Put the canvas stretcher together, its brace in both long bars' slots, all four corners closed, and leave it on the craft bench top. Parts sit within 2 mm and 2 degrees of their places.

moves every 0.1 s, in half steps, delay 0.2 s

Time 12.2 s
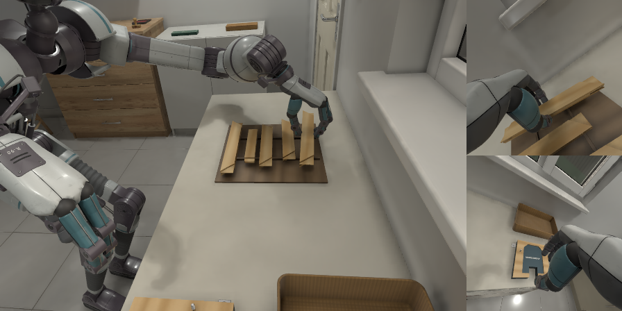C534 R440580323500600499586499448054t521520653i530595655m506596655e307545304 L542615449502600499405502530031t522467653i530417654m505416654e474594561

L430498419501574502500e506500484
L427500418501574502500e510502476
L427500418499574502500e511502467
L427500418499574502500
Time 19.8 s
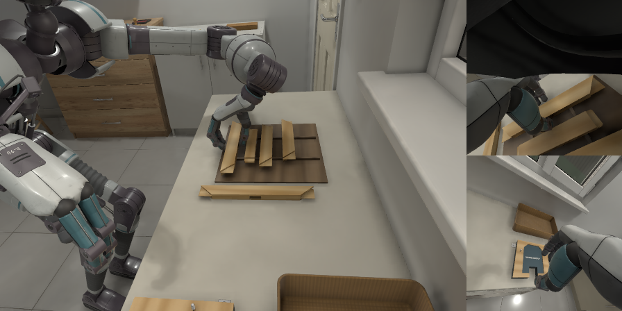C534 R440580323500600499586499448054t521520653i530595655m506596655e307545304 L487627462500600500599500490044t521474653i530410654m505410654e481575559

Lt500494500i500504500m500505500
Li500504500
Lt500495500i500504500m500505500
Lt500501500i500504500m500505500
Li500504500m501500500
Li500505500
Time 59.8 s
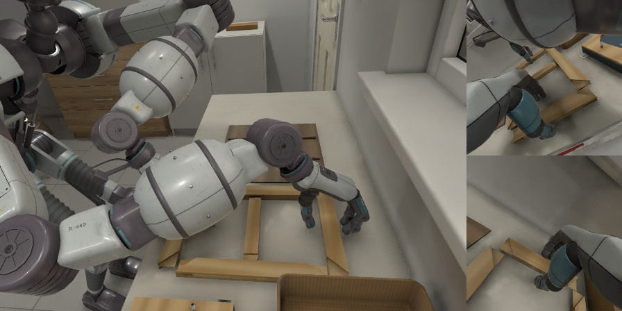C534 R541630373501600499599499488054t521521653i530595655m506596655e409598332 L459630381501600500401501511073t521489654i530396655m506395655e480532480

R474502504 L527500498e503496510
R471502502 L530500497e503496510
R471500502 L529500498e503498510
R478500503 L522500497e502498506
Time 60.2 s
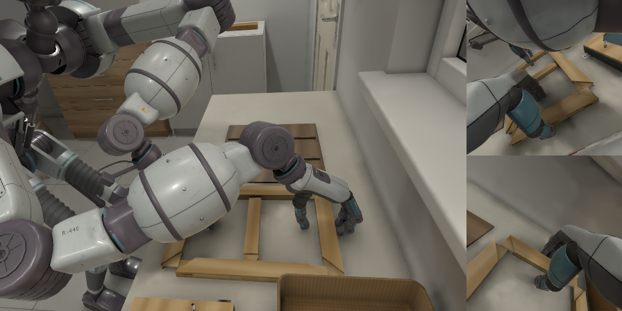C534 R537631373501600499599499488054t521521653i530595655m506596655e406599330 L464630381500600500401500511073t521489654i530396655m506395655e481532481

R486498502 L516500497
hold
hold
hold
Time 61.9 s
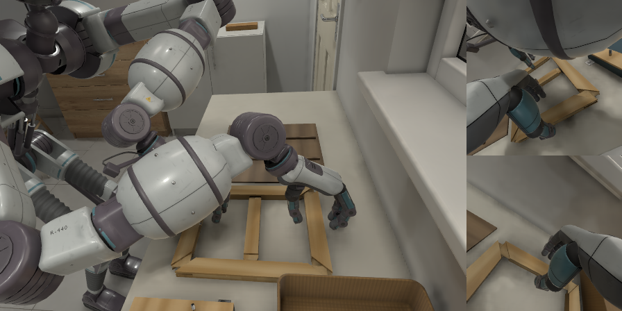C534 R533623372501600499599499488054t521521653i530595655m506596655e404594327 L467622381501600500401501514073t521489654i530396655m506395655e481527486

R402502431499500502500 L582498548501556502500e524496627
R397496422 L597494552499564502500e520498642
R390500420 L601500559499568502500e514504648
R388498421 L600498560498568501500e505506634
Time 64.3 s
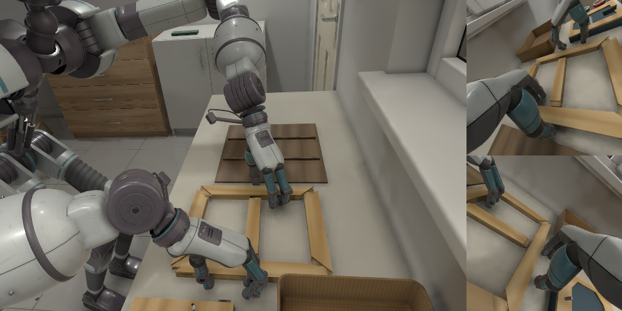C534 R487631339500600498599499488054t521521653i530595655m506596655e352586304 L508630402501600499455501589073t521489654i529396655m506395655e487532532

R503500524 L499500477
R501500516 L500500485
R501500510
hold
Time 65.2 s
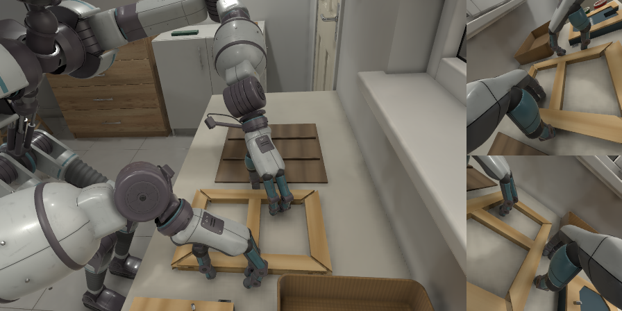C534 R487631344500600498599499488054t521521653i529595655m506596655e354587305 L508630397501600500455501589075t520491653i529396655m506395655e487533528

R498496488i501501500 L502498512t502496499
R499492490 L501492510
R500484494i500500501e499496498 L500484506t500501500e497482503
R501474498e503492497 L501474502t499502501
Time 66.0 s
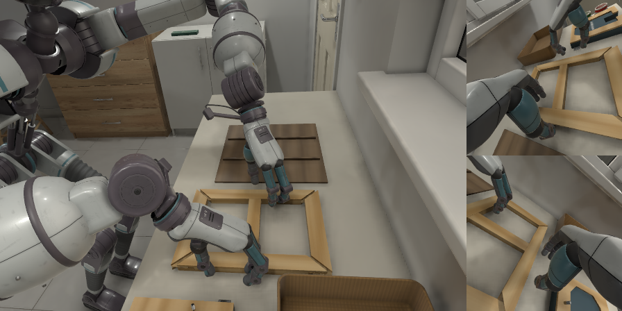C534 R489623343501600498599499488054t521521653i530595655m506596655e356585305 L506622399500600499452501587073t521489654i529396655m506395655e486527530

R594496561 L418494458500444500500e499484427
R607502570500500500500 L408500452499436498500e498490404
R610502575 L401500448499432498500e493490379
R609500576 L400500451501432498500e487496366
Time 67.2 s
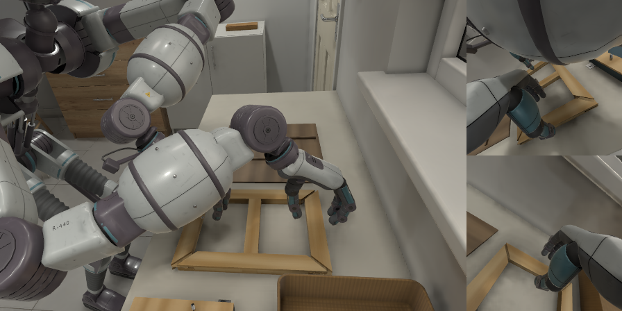C534 R535623374500600499599499488054t521521653i530595655m506596655e406595329 L467623380501600500401501510073t521489654i529396655m506395655e480527483

hold
hold
hold
L500502500
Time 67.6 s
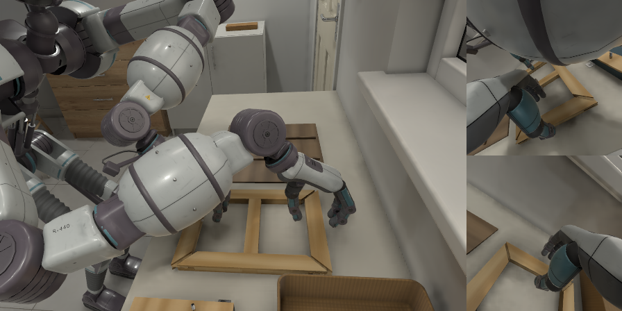C534 R534624374501600499599499488054t521521653i530595655m506596655e406596329 L467624380501600500401501511073t521489654i529396655m506395655e480527483

hold
L499502498
hold
hold
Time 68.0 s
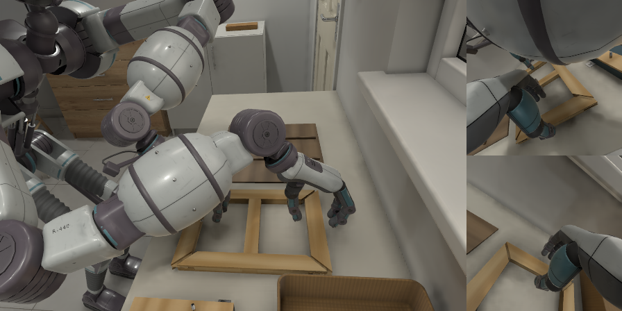C534 R534625374501600499599499488054t521521653i530595655m506596655e406596329 L467624380501600500401501511073t521489654i529396655m506395655e480527483

hold
R498504501 L501506502
R498510501 L501510504498500501500
R498520501 L501518504
R498524501498500501500 L501522504
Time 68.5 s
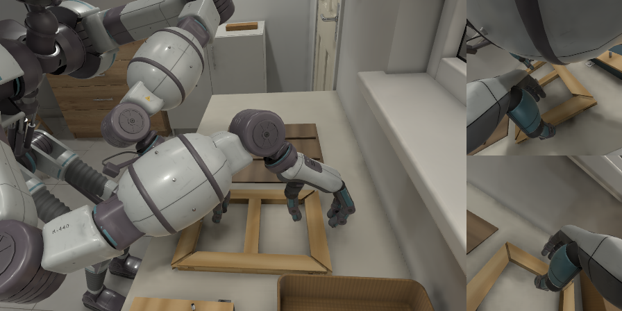C534 R534625374501600499599499488054t521521653i530595655m506596655e406597329 L467625380501600500401501511073t521489654i529396655m506395655e480528483

R498524501 L501524502
R498520501 L502520499
R494514502 L506514498
R490508501 L510508499
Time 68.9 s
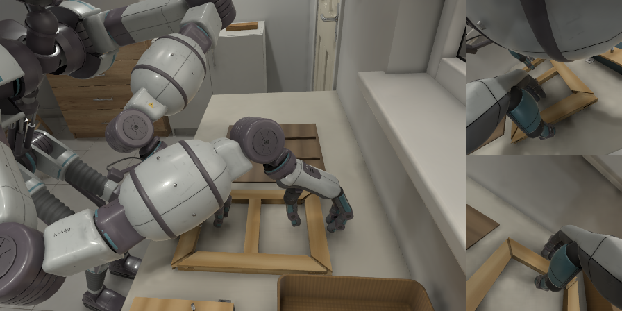C534 R534630374500600498599499488054t521521653i530595655m506596655e405598329 L467629380500600499401500511073t521489654i529396655m506395655e481531483

R485502500 L516502499e501498504
R482500501 L520500498e499494504
R484500503e488502493 L516500499
R490498501e492506494 L510500499e501498502
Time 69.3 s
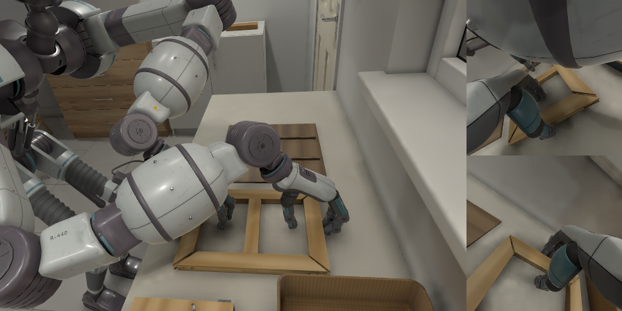C534 R531631374500600498599499488054t521521653i530595655m506596655e402599328 L470630380500600499401500511073t521489654i529396655m506395655e481532483

R492510502 L504506501
hold
hold
Rm500498500
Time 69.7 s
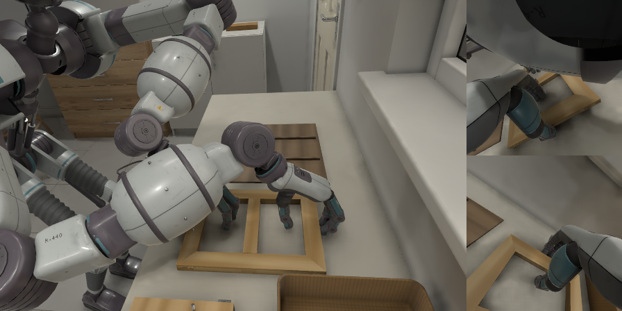C534 R530631374500600498599499488056t521521653i530597655m506597655e402599327 L471631380500600499401500511076t521492654i529396655m506395655e481531483

Ri499498499 L500498500t501496499
R506500500m500497499 L494500500t501495499
R512500498 L488500502
R513496500i500498500 L488498502t500495500
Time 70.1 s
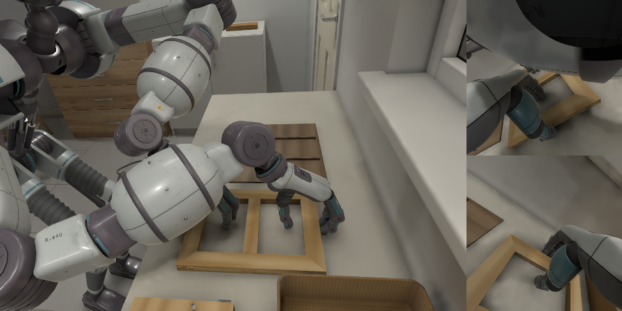C534 R530631374500600498599499488055t521521653i530596654m506596655e402599328 L471630380500600499401500511075t521490653i529396655m506395655e481531483

R510494499i500500501m500501500 L490494501t500498500
R504486499 L494486500t500501501
R501476498 L498476501t500502501
R496456493 L502458506e497472511
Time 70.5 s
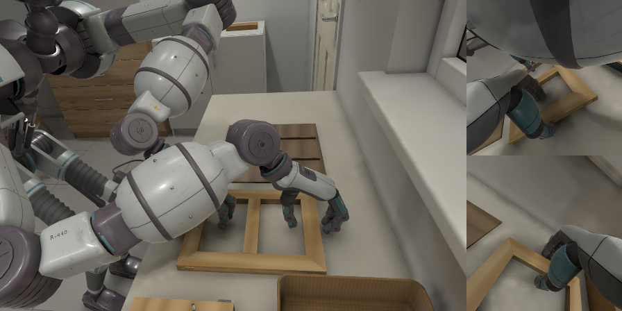C534 R532630374500600498599500488054t521521653i529595655m506595654e404598328 L469629380500600499401500511071t522487653i529396655m506395655e481531483

R492440481 L503442516t500501500e499462523
R481430458 L510430539e502450549
R468430435 L513432565e509454577
R458428410 L523428589e508448602
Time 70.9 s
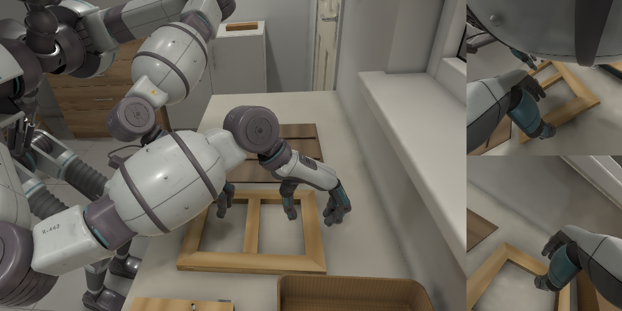C534 R530619370501600498599499488054t521521653i529595655m506596654e403593326 L470619384501600499401501511073t522489653i529396655m506395655e481524489

R452426397 L524428608e505450622
R447428388500498500500 L525430618e501454635
R449428388 L528430619e494460638
R452438396500500500500 L525436610e487464629
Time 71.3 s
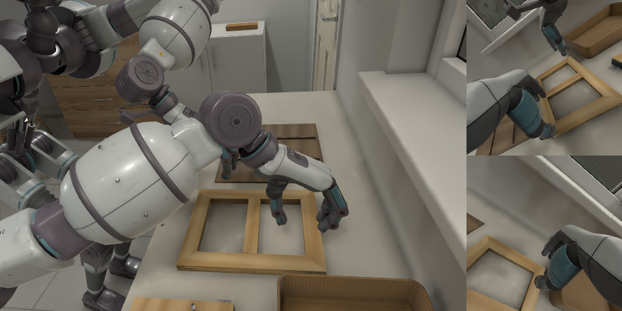C534 R521604350501600498599499488054t521521653i529595655m506596654e391585316 L475604404501600499401501511073t522489653i529396655m506395655e483514512

R458450410 L523444596e482472614
R470468434 L516464568e484478584
R483484457 L511480543
R494496481 L506494519
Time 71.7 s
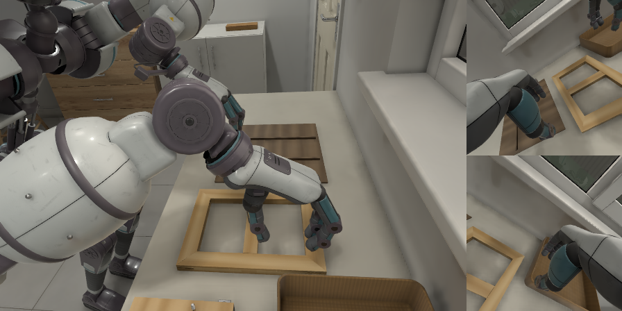C534 R512593332501600498599499488054t521521653i529595655m506596654e381579309 L479593424501600498401501511073t522489653i529396655m506395655e480508536

hold
R500502500
hold
hold
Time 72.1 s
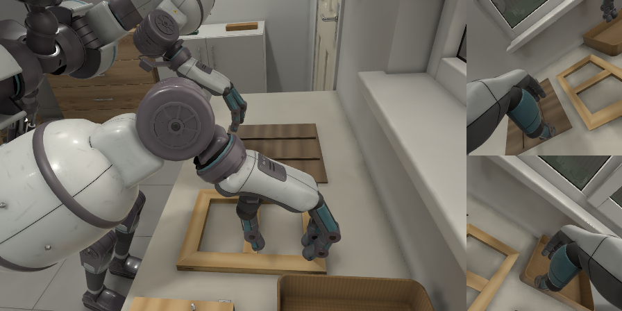C534 R511593329501600498599499488054t521521653i529595655m506596654e380579309 L480592426501600499401501511073t522489653i529396655m506395655e479507539

hold
L500500500
hold
L500498500
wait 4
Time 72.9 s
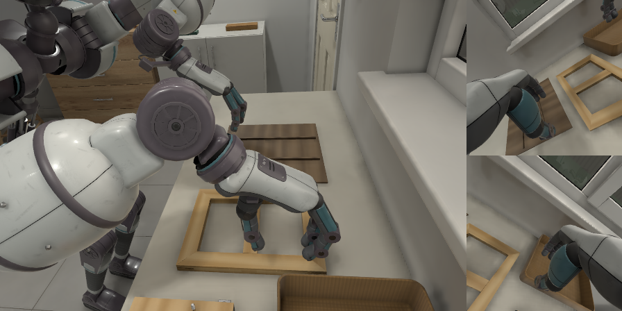C534 R511593329501600498599499488054t521521653i529595655m506596654e380579309 L480592426501600499401501511073t522489653i529396655m506395655e479507539

hold
hold
hold
hold
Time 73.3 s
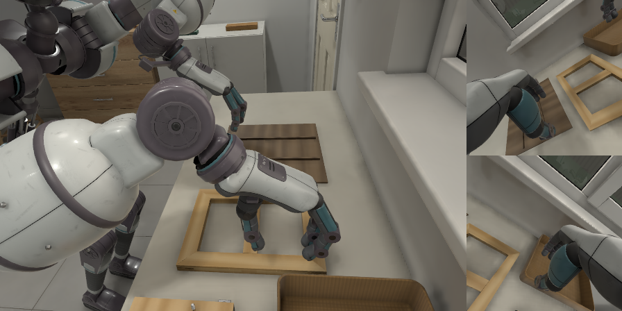C534 R511593329501600498599499488054t521521653i529595655m506596654e380579309 L480592426501600499401501511073t522489653i529396655m506395655e479507539

hold
hold
hold
hold
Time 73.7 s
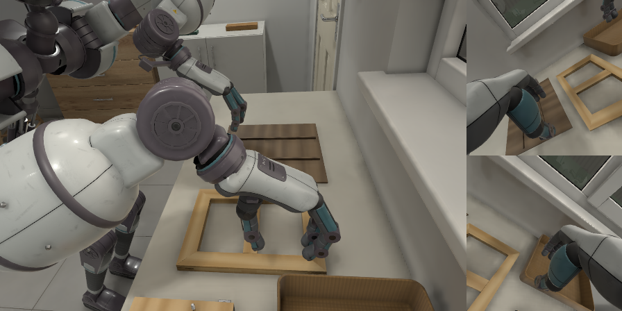C534 R511593329501600498599499488054t521521653i529595655m506596654e380579309 L480592426501600499401501511073t522489653i529396655m506395655e479507539

done
